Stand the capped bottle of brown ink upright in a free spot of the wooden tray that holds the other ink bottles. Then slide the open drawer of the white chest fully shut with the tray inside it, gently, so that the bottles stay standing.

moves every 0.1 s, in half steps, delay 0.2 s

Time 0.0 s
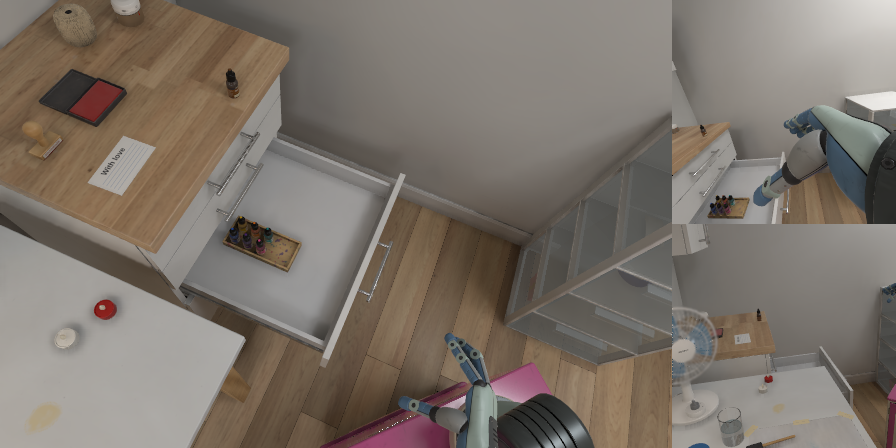C564 R544644266448557564563475574081t513490603i518589604m503590605r489590602l476588586e640631158

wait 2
Ri501500500r500491501l500498501
Rm501500500r500464495l502480506
Ri502500500m502500500r502446473l505455497
Rr502456456l506448473
Rl504466460
hold
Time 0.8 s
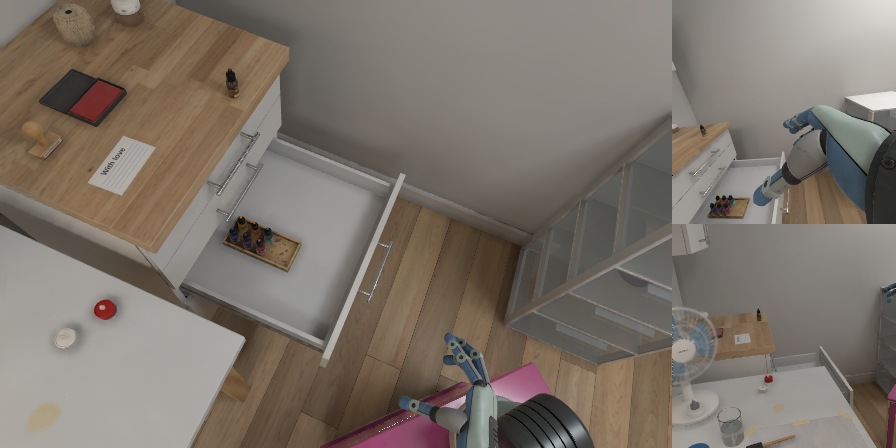C564 R544644266448557564563475574081t513490603i519589604m504590605r489554597l478567591e640631158

Rl500500487
Rr500500498l501500498
R500498500r500500498l500500498
R498498502
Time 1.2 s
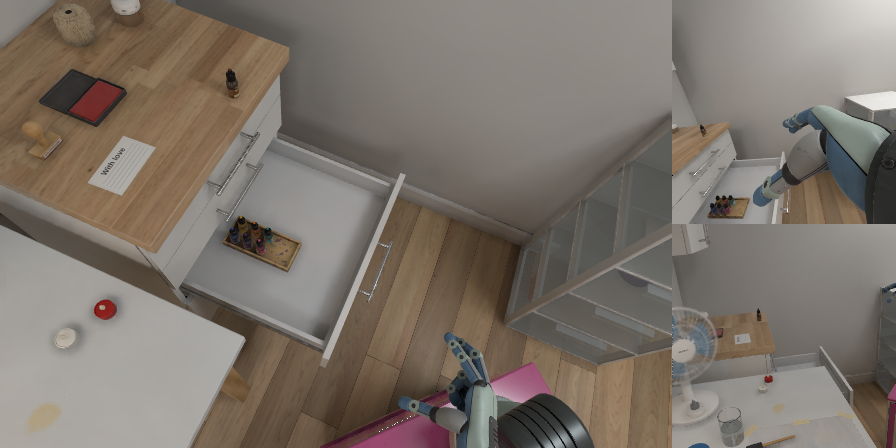C564 R544644266448557564563475574081t513489603i520589604m505590605r491533559l482532552e640631158

R492496503498498500500r500500498
R487492507494494501500
R483488510492492501500
R478486514492492501500r500500499
R474484517490490503500e491468527
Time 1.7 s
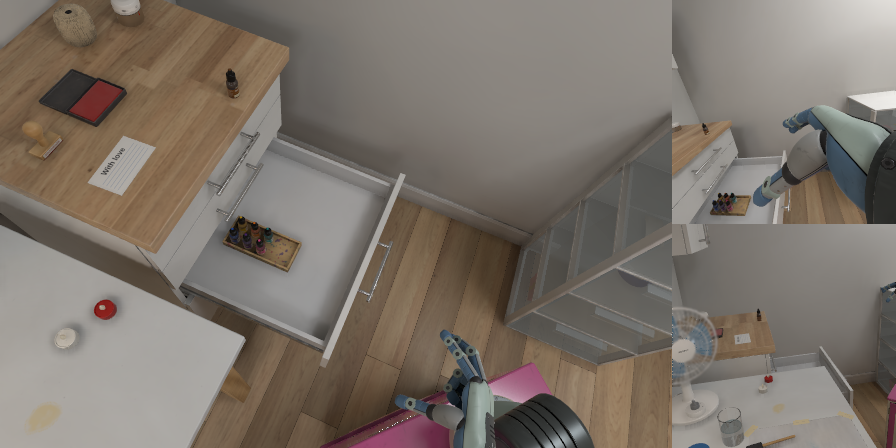C564 R543644266446558561561477576081t513489603i520589604m505590605r491533557l482533550e640629160

R469480521487488505500e490464533
R465478526487486505500e489456543
R460474531485486504500e488450551
R457472537485484504500e485448557
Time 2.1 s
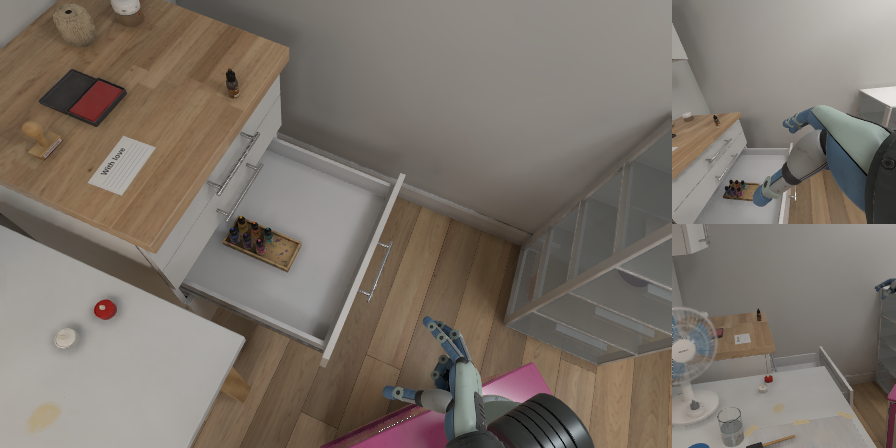C564 R537640270441562552556484582081t513489603i520589604m505590605r491533556l482532550e638621166

R455470543485484506500e482448564
R454470551485484508500e480448568
R451470559485484508500e475446576
R450470565487484509500e472448581
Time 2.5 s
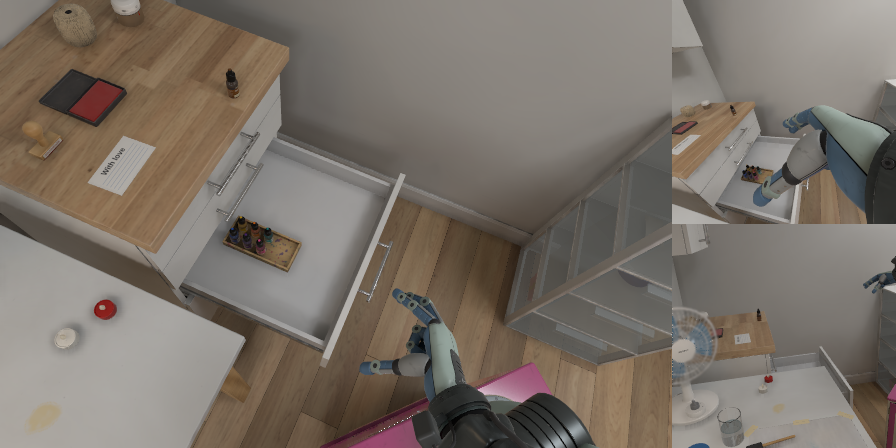C564 R527635277434565538546496589081t513489603i520589604m505590605r491533556l482532550e635610179

R447470576487484510500e467448589
R448472584487486510500e461452592
R447478590489488511500
R448482597491488511500
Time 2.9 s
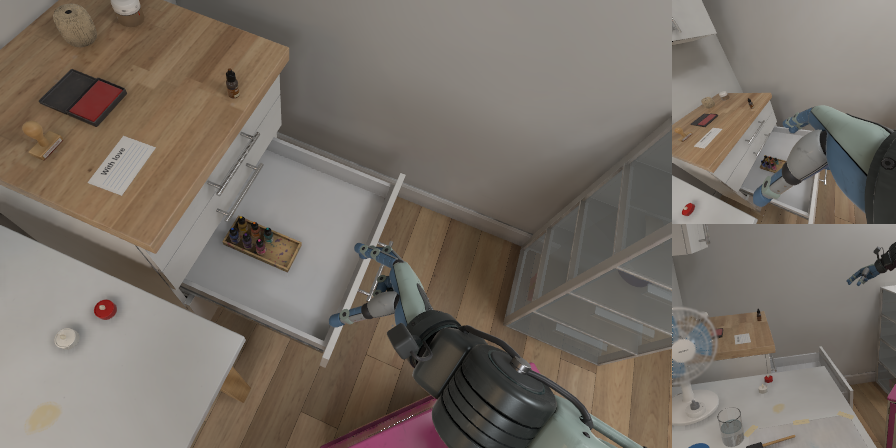C564 R515628291426563522535509593081t513489603i520589604m505590605r491533556l482532550e629598197

R449488605493490511500
R453494611495492509500
R452502619497494510500
R455510624497496510500
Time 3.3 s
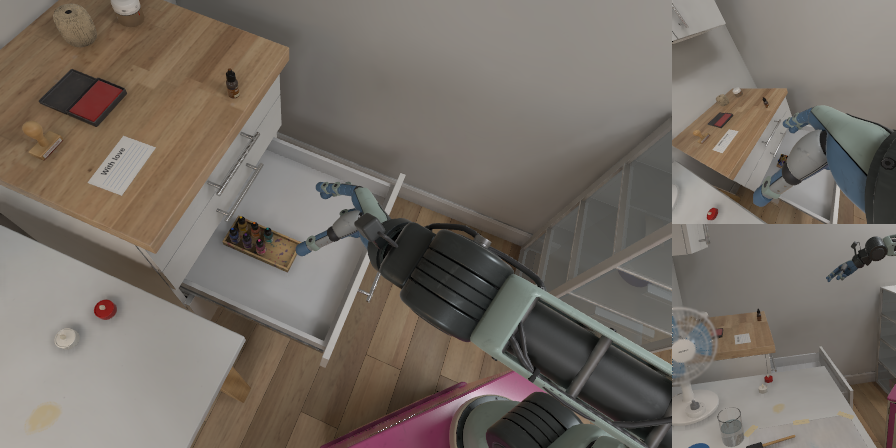C564 R503625312420559510526519595081t513489603i520589604m505590605r491533556l482532550e619590219

R459518626499496508500
R461524626501498506500
R465532627503500506500
R469538621505502505500
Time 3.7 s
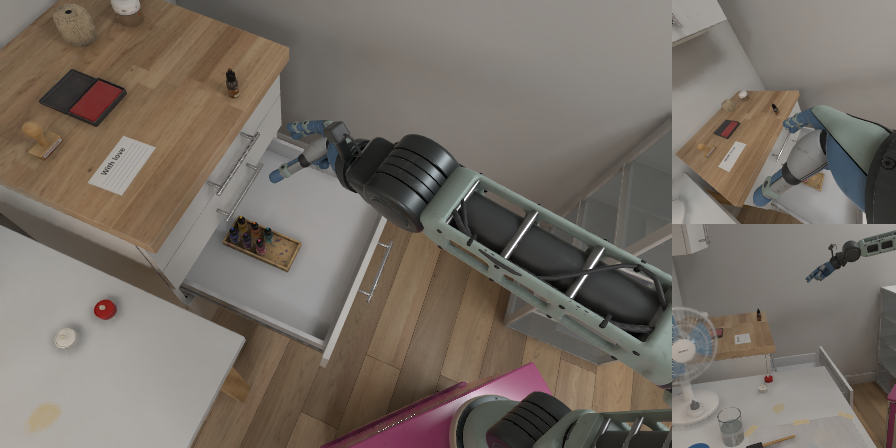C564 R493627339416554505521523595081t513489603i520589604m505590605r491533556l482532550e606587241

R472544616506502503500e439518587
R474548614506502501500e436522581
R477550606508504501500
R484552601510504499500
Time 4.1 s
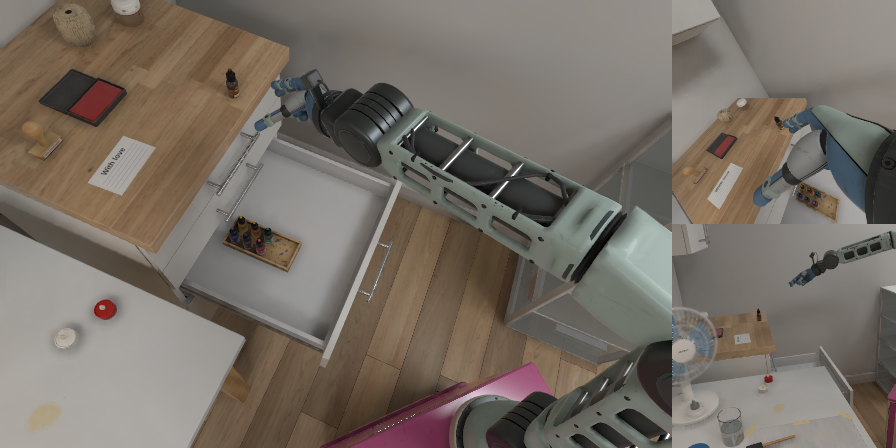C564 R485636366415552507521521596081t513489603i520589604m505590605r491533556l482532550e592589263

R487554593510504497500
R490554587508504497500e447534560
R489552575508502497500
R490548569511502495500
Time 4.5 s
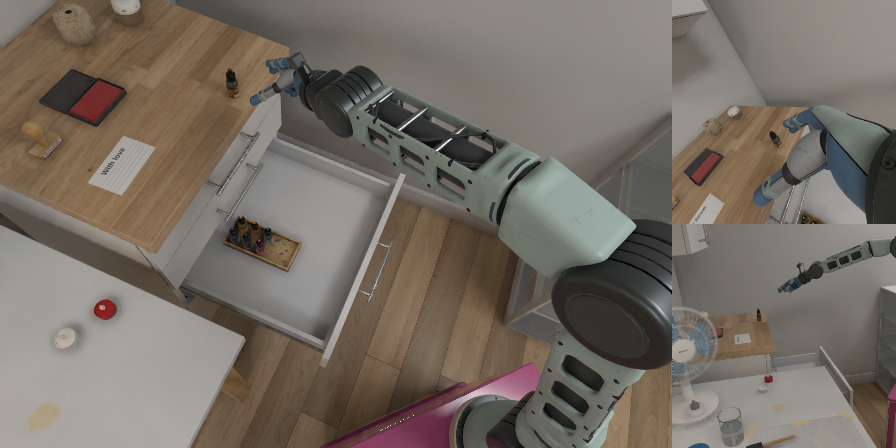C564 R481648389416553512523514596081t513489603i520589604m505590605r491533556l482532550e580596279

R495546562511504495500
R494540550509504495500
R497536546507502495500
R496530536506502497500
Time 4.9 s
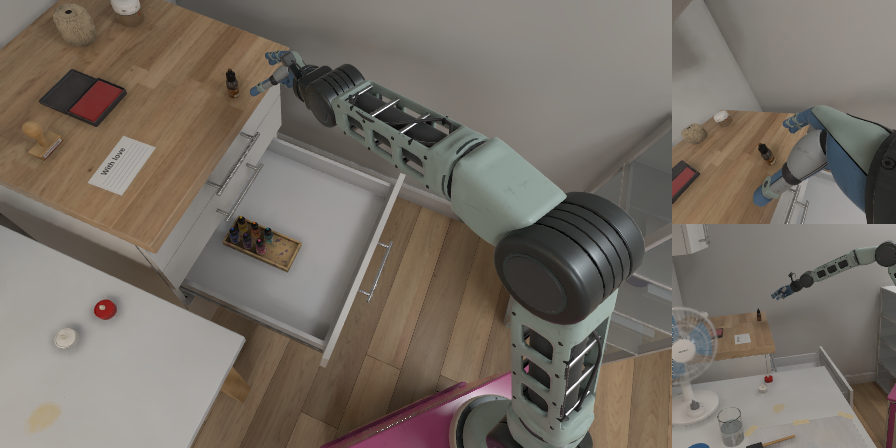C564 R479659405418554517525507597081t513489603i520589604m505590605r491533556l482532550e571603290

R498524530506502497500
R498518520
R500512514502500498500
R501504506
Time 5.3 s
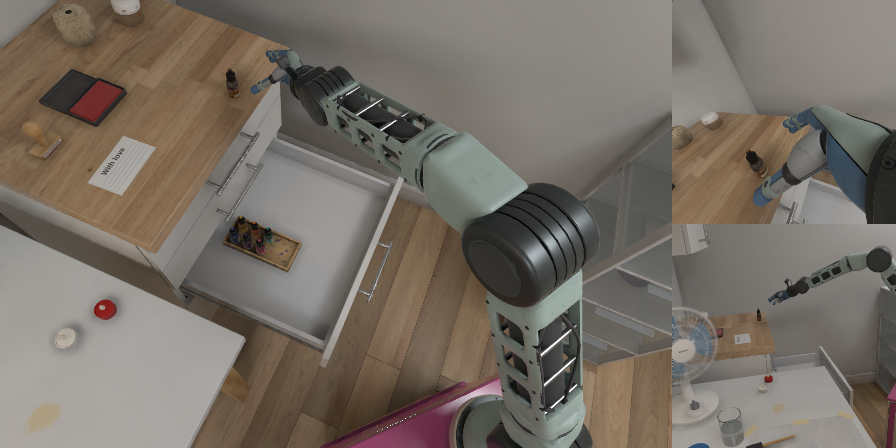C564 R478666414420556521526501596081t513489603i520589604m505590605r491533556l482532550e565608296

hold
hold
R500498498
hold
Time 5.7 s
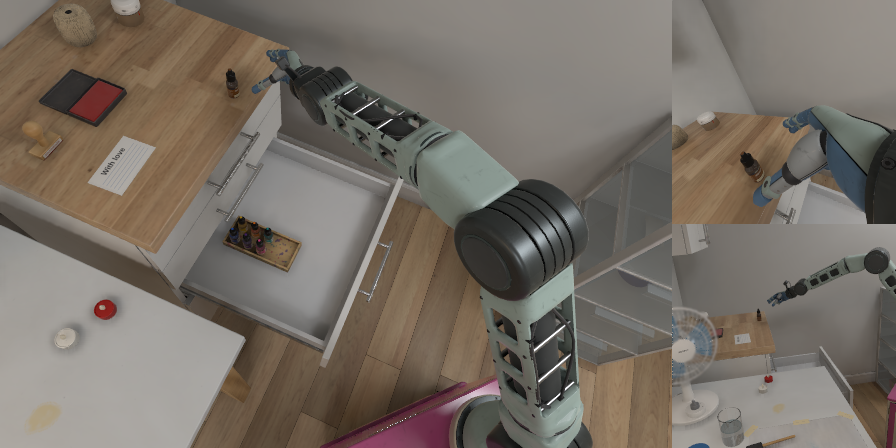C564 R478669416420557522526500596081t513489603i520589604m505590605r491533556l482532550e564610298

hold
R500496496
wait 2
R500498500t500501500i500499500m500499500
R490506503t500509501i500488501m500491500
R479516506t500511501i500485501m500488500
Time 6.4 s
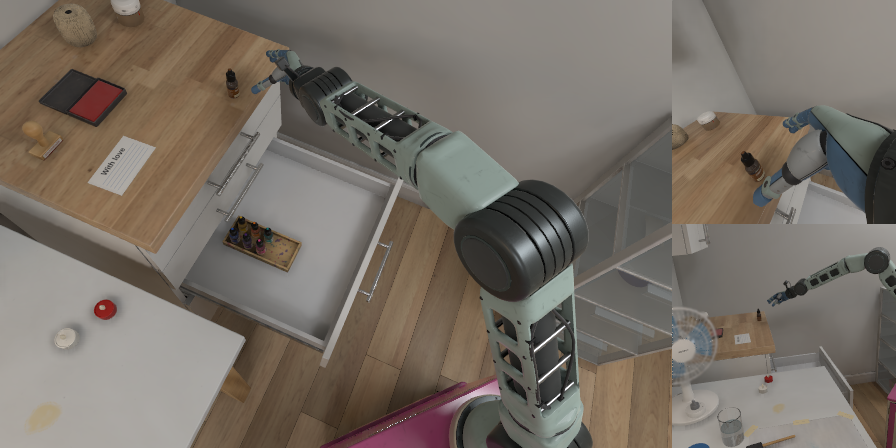C564 R478668416420557522526500596081t513489603i520589604m505590605r491533556l482532550e564609298

R467528508t500515501i500487501m500488500
R461532509t500508500i500496500m500489500
R456538511t500505500i500496500m500495500
R456536513i500501500m500499500
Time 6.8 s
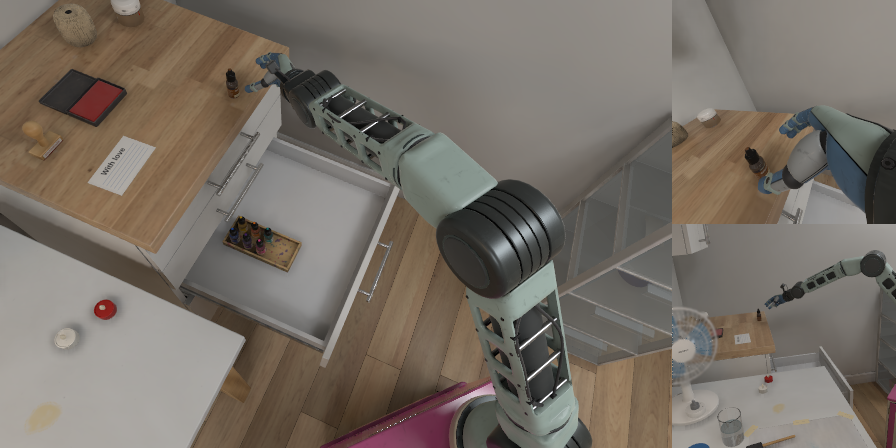C564 R472673418421557521526500596060t513503605i520574606m505577605r491533556l482532550e559613300

R461532509t500510500i500496500m500497500r500501499l501500499
R467528508t500502500i500499500m500498500
R473520507t500510500i500495500m500495500
R483514506t500497500i500500499m500499500
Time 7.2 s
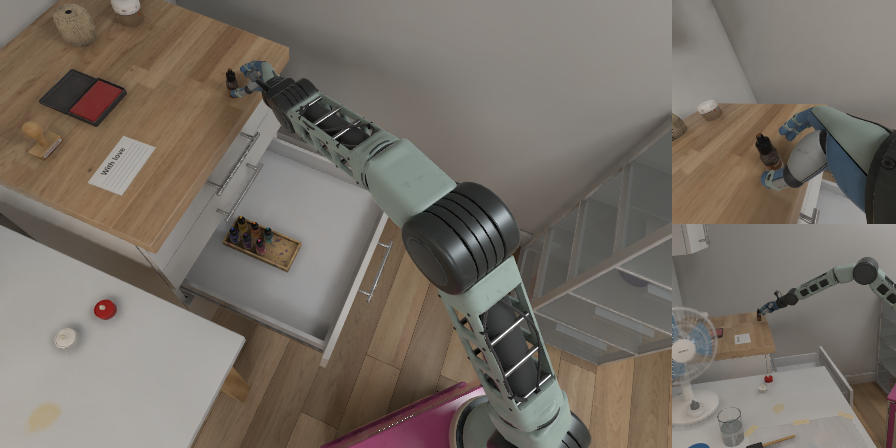C564 R463681421421557522526500596050t513509605i520572606m505572605r491534556l482533550e550620303

R492504501l500500501
Ri500502500m500501500
Rm500501500
hold
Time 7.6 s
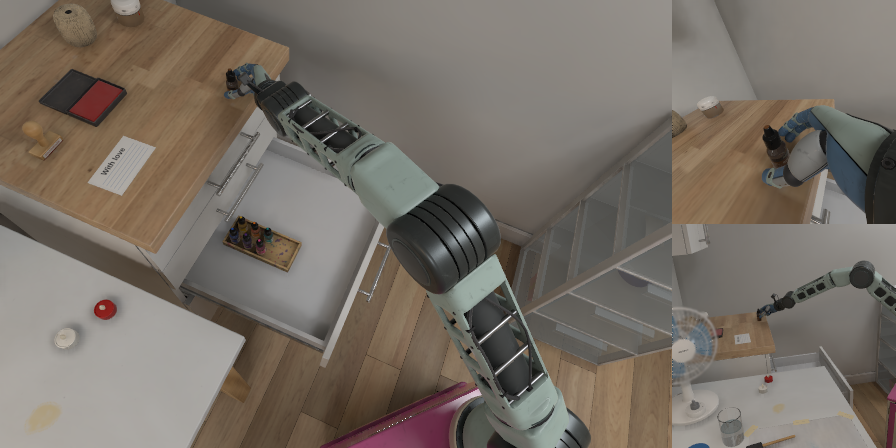C564 R460684422421557522527500596049t513509605i520571605m505570605r491534555l482533550e546624304

Rt500504500i500495500m500496500
Rt500512500i500488500m500488500
Ri500488500m500488500
Rt500511500i500488500m500488500
Rt500510500i500494500m500495500
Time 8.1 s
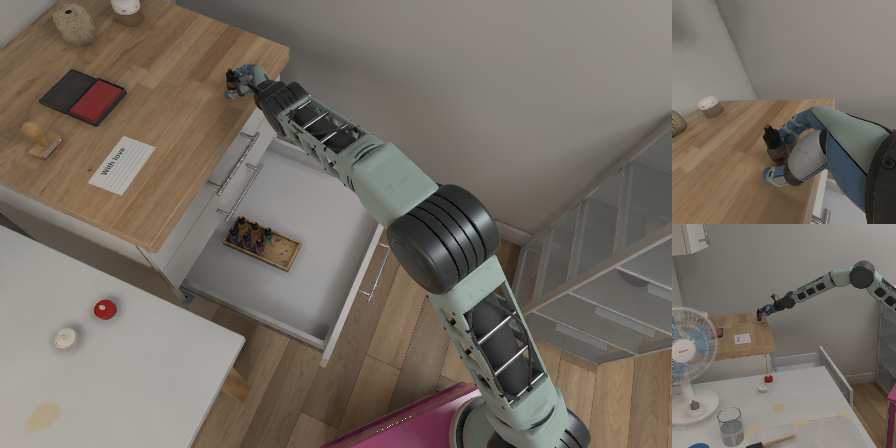C564 R460684422421557522527500596037t513514605i520564605m505564606r491534555l482533550e546624304

Rt500506500i500494500m500495500
Rt500501499i500498499m500498499
Rt500506498i499495499m500495498r500500499l500500499
Rt501513496i499493498m500493497r500500497l500500498
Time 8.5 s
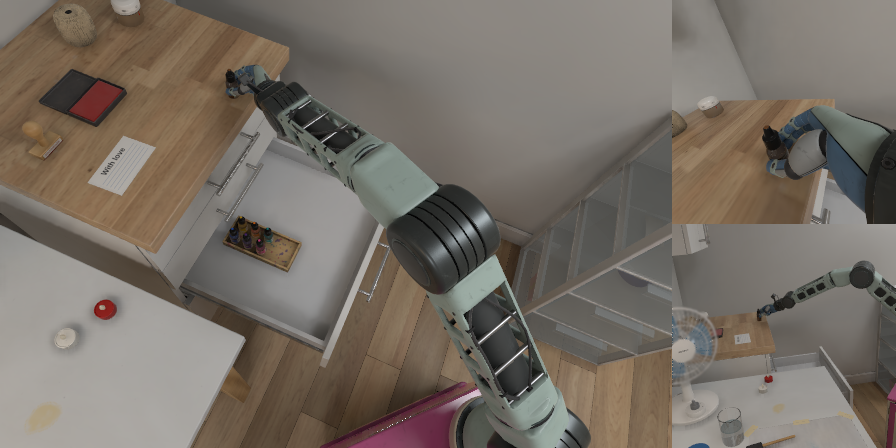C564 R460684422421557522527500596023t513521605i520557606m505557606r491534555l482533550e546624304

Rt501515496i499493498l501500498
R502494498t502516496i499492498m500492498l501500498
R502484498r500500498l501501498
R506468497r500500498
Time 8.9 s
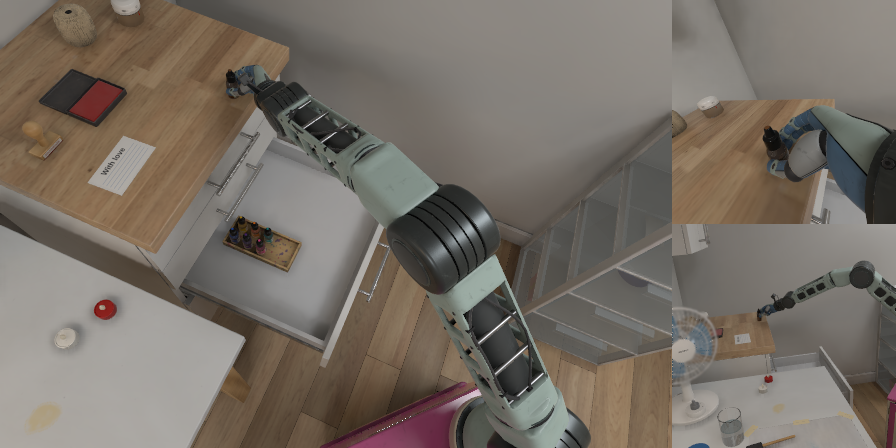C564 R460684422421557522527500596021t513521604i520555605m505555605r492534553l482533548e546624304

R516454488r500500498l500500498
R529446479
R546458465t501515496r500500498l500500498
R562478453
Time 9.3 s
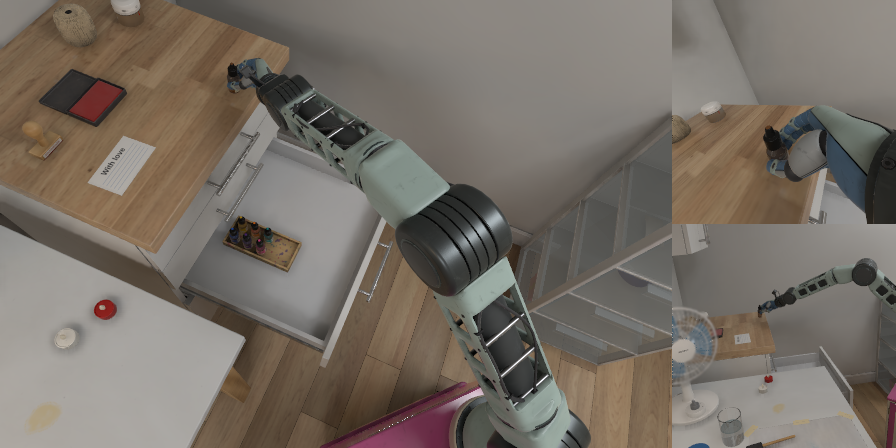C564 R462677420421557522527500596021t513521604i520555605m506555606r492534551l482533546e549621303

R573494442500500498500
R578506437r500501498l500501498
R572524434
R562544437
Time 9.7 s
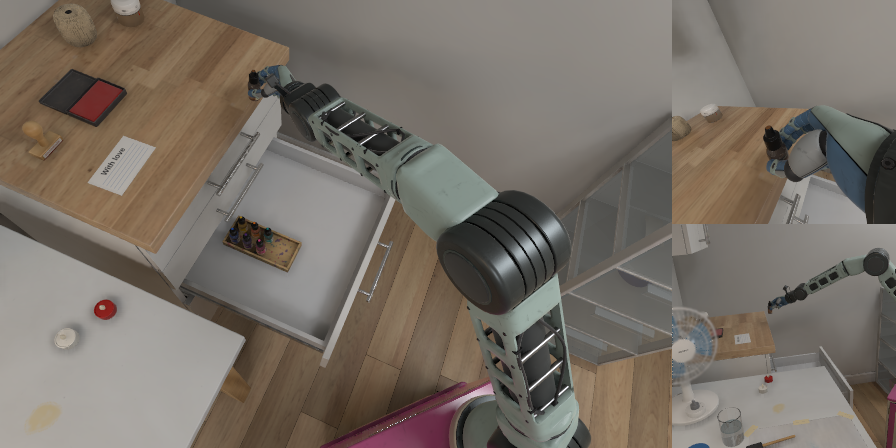C564 R476674410421557522527500596021t513521604i520555605m506555606r492534549l482533545e558610294

R548562439500500498500
R535574444e504492486
R524584449r500501499l500501500
R518588454
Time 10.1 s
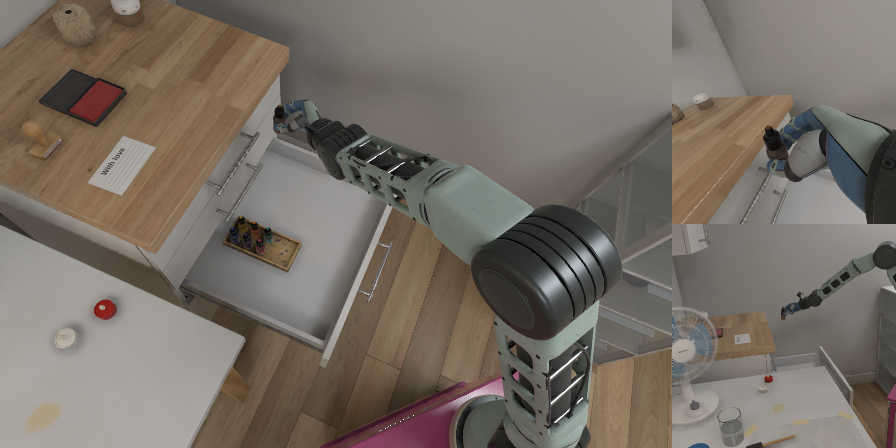C564 R488685396421558522527499596021t513521604i520555605m506555606r492535548l482534543e565603286

R511590455498500498500
R511592455
R511590455
R511592455
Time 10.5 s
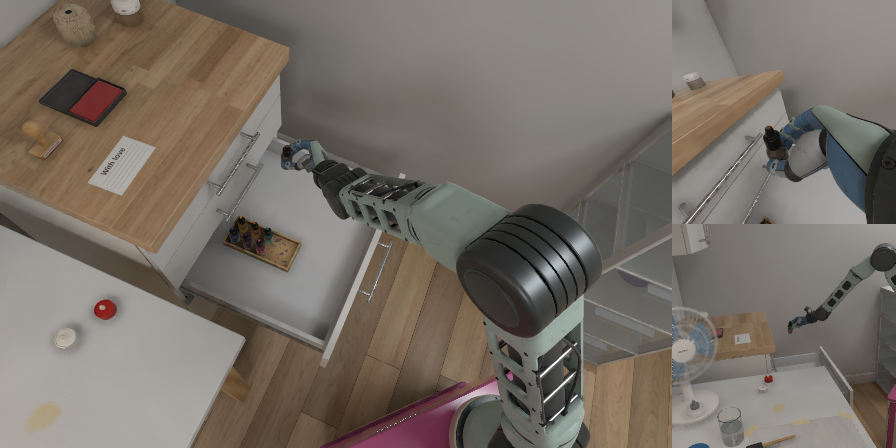C564 R492705386422558522527500596021t513521604i520555605m506555606r492536547l482535543e561605287

R511590457e457534519
R511592457500498498500e451538520
R511592455
R511592457
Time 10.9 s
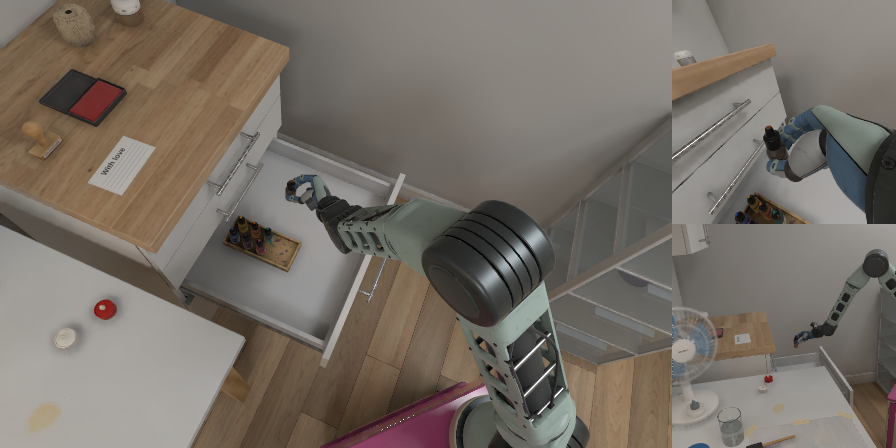C564 R495725377422559522527500596021t513521604i520555605m506555606r492536547l482535543e554611291

R507594459498500500500
R502592464
R498590468e441566523
R493582473
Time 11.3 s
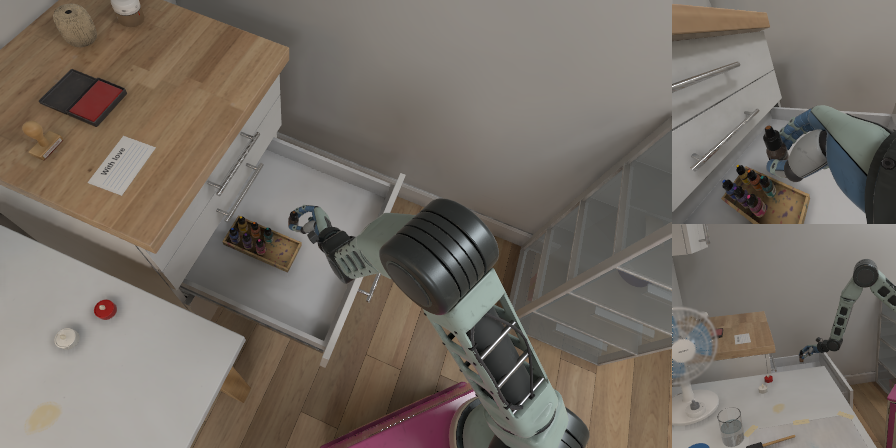C564 R497746368423560521526500596021t513521604i520555605m506555606r492536547l482535543e543622297

R492572479500500498500
R492560485
R491544491
R495532493
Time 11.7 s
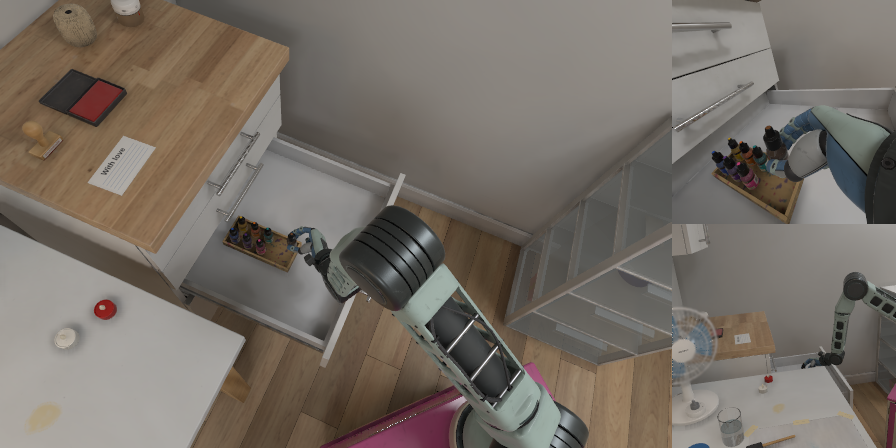C564 R495764363423560521526500597021t513521604i520555605m506555606r492536547l482535543e532636302

R497516496
hold
hold
hold
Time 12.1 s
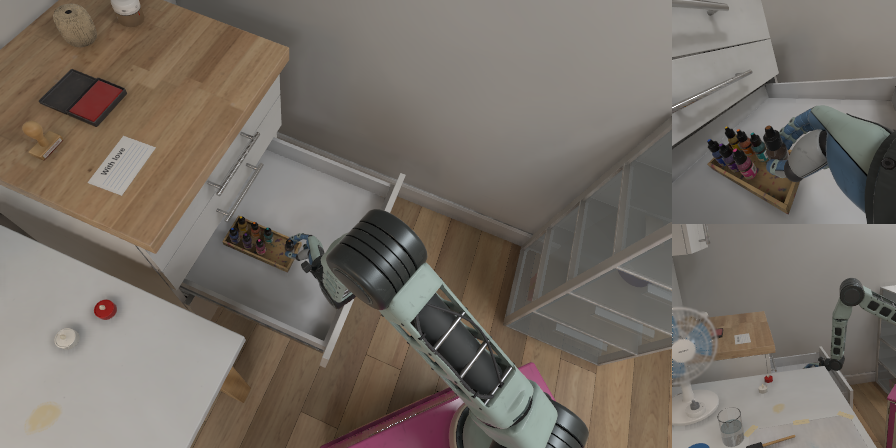C564 R494770361423560521526500597021t513521604i520555605m506555606r492536547l482535543e528642304

R496508503500506500500
R489520509500512500500
R482530512502516500500
R480536514502518500500
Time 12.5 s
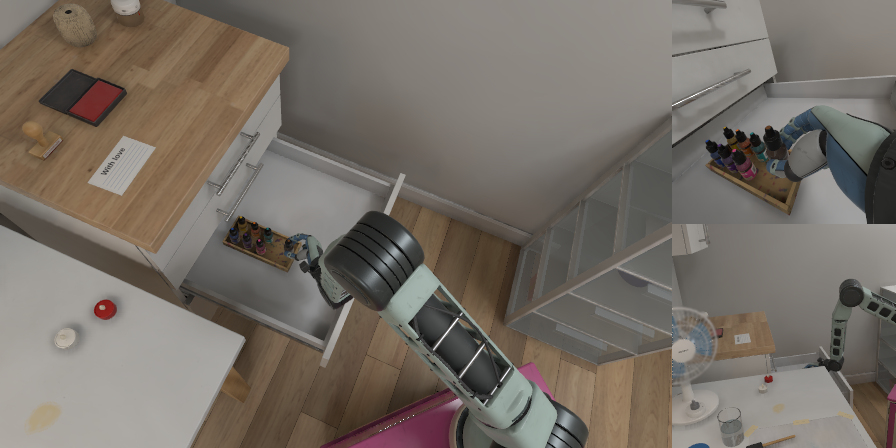C564 R493772362424560523529500596021t513521604i520555605m506555606r492536547l482535543e527643304

R482542512500514500500
R487544509500510500500e470548498
R494538503
R498526500502502500500
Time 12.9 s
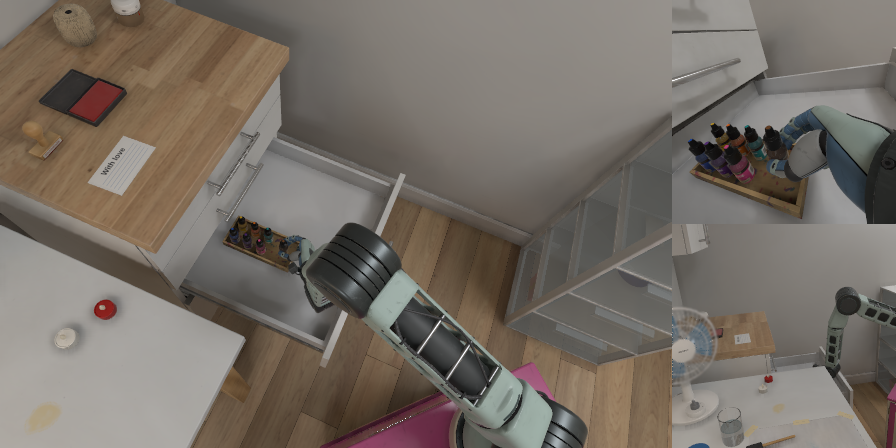C564 R490780366427560532539499592021t513521604i520555605m506555606r492536547l482535543e521652303

R502512500
hold
hold
R500502498
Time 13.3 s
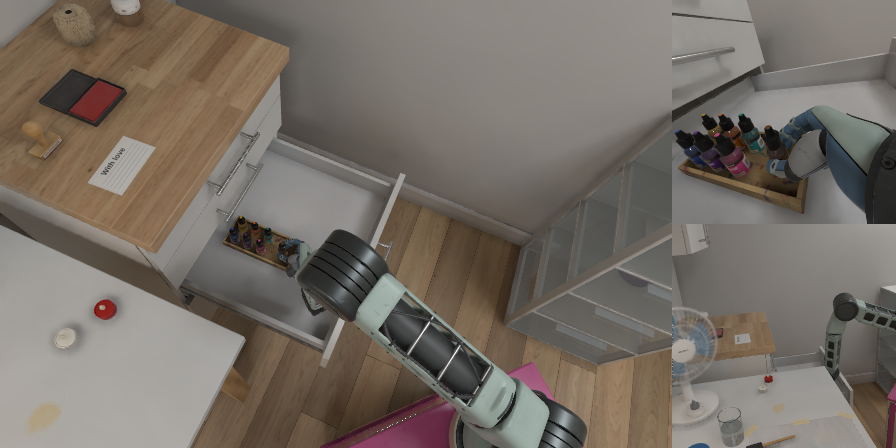C564 R489785366427560534541498591021t513521604i520555605m506555606r492536547l482535543e517658303

R500506498
R500498500
R500496500
hold
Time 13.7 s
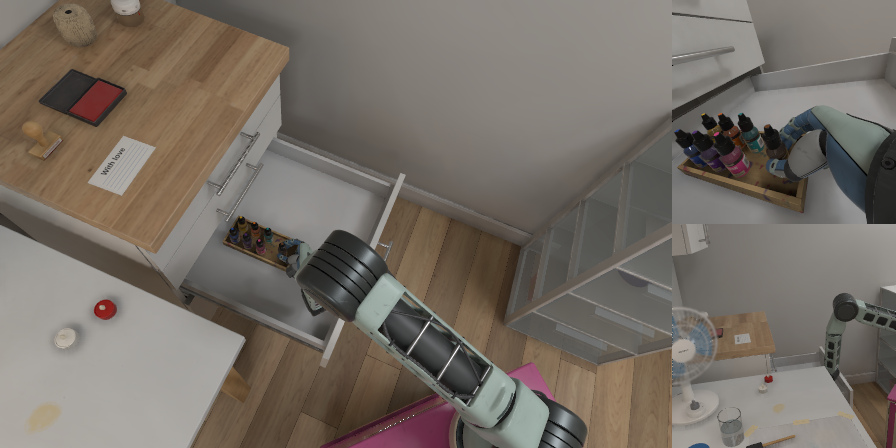C564 R489786366427560534541498591021t514521604i520555605m506555605r492536547l482535543e517659303

hold
hold
hold
Rt500513497i500494498m499493497
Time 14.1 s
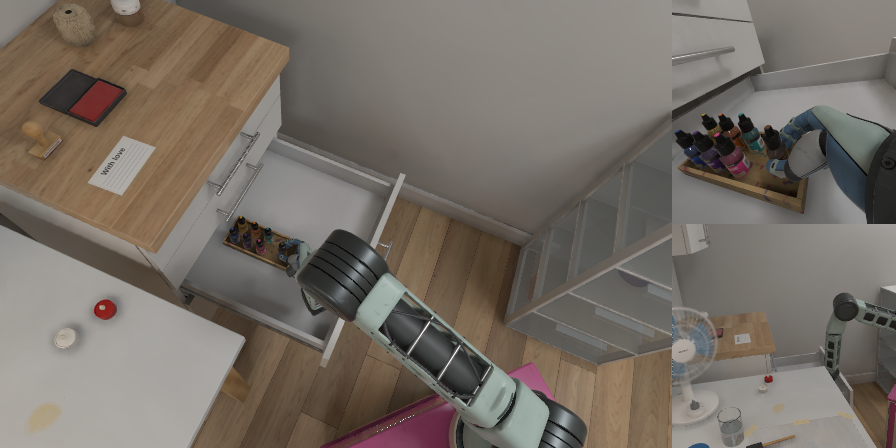C564 R489785366427560534541498591021t513521604i520555605m506555606r492536547l482535543e517658303

R500498498t500505499i500497499m500497499
Rt500499500i500501500m500501500
Rt500498500i499502500m500502500
Rt500497500i499503500m500503500
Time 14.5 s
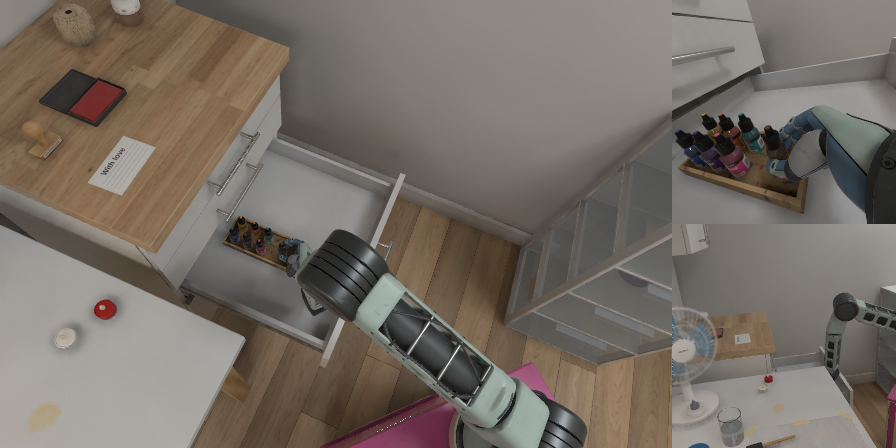C564 R489785366427560534541498591022t513521605i520555605m506555605r492536547l482535543e517658303

Rt500496500i500504500m500504500
Rt500492500i500509500m500510500r500500502l500499502
Rt499495500m500508500r500499503l501498503
Ri500505500r500498506l501498505
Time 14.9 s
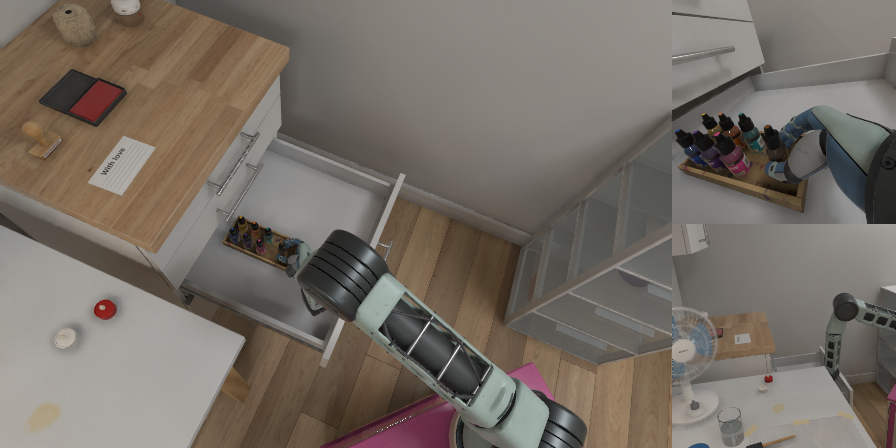C564 R489786366427560534541498591030t513517605i520559605m506559606r492536547l482535543e517659303

Rl500500503
Rr500500503l500500503
R508490497r500500503
R517480492r500500502
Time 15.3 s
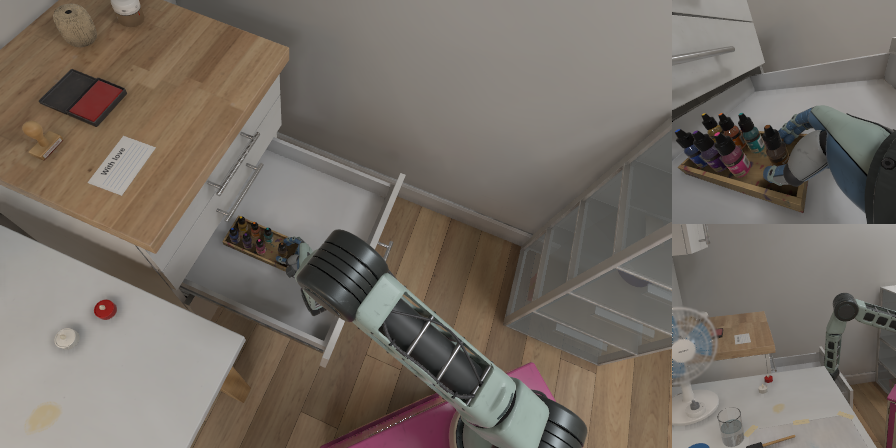C564 R489786366427560534541498591040t513513605i520566605m506566606r492534553l482533547e517659303

R528468487l500500501
R536456482r500500501l500500501
R550444486
R565434492
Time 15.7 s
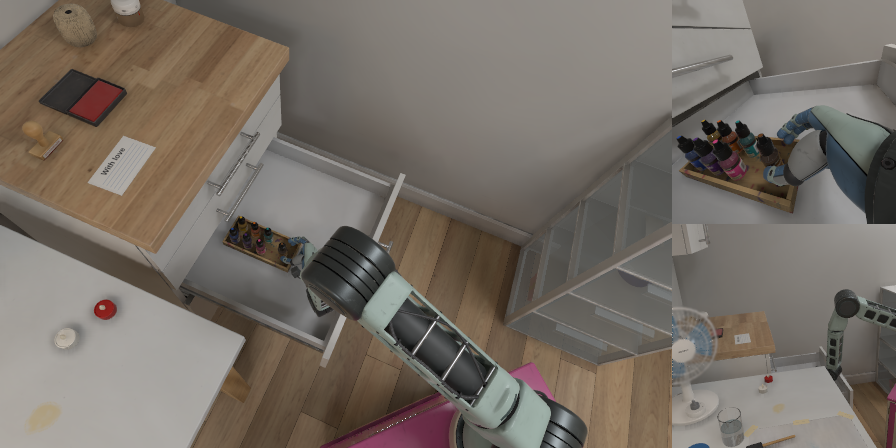C564 R493781364427560534541498591041t513513605i520566605m506566606r492534555l482533549e519655303

R576434501
R583438510498500500500e555440511
R593446517e560448517
R596456520e561458525
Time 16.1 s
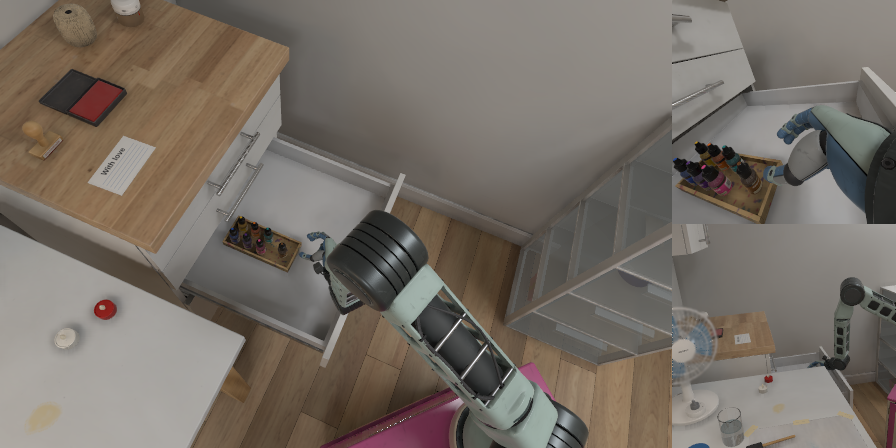C564 R508767363427560534541499591041t513513605i520566605m506566606r492534555l482533550e528641303

R600468520500498500500e560470533
R602476520e560480537
R606486521e560488541
R605492519498500500500e559494545
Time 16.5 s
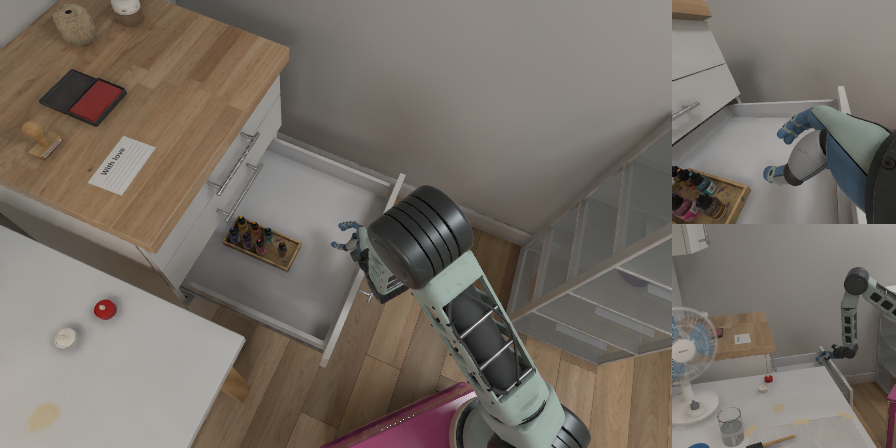C564 R529759367427560533540499591041t513513605i520566605m506566606r492534555l482533550e541632308

R606494521e561498546
R604496520500498498500e561502546
R595506517e553512547
R585516516498500500500e545524548
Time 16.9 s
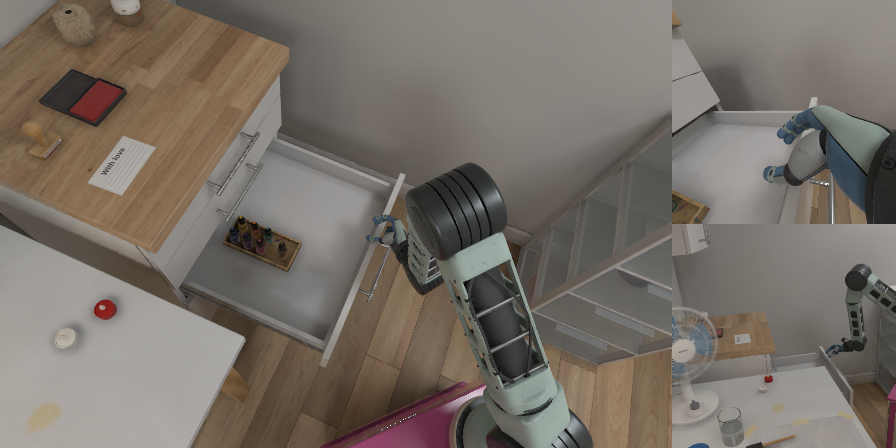C564 R552758372427561532540500591041t513513605i520566605m506566606r492534555l482533550e554630318

R557536513
R533558508
R511566505
R498564502e483570538
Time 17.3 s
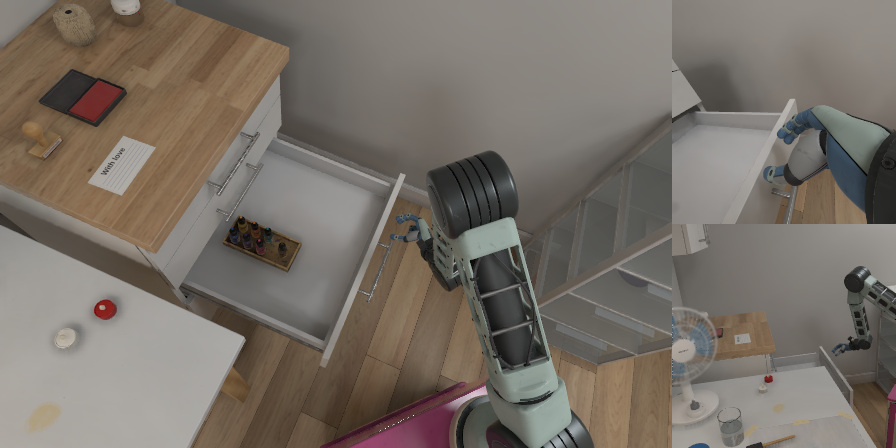C564 R567764375428562531540501592041t513513605i520566605m506566606r492534555l482533550e564635328

R488548503e479554524
R483528506e483532510
R485512504
R494502501
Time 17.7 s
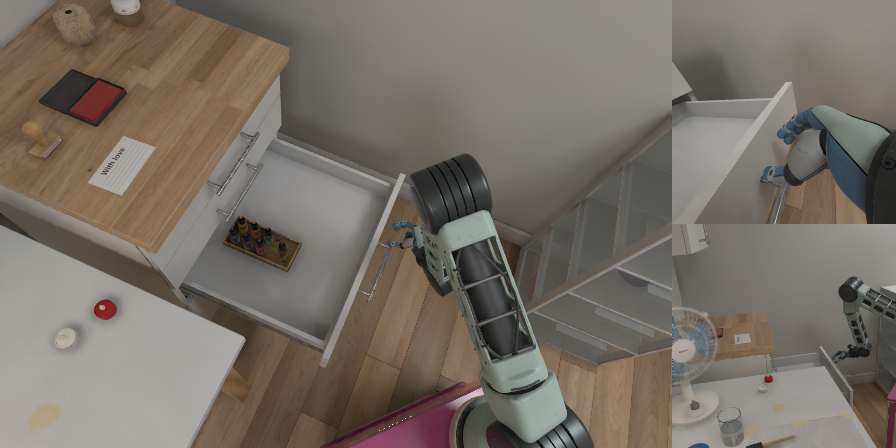C564 R567776376427561531540501592041t513513605i520566605m506566606r492534555l482533550e561649337

hold
hold
R492498503
R481498506
R475498509
